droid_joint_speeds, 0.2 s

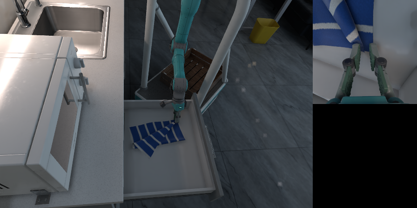R joints -35 -12 115 6 -84 72, 626 259 645, 20 27 -94, -56 -76 -34, 16. Camera 1255 478 1629, -51 -31 -80, -63 77 11

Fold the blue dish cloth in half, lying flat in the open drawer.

[-0.05, 0.17, -0.04, -0.18, -0.70, 0.06, 0.83]
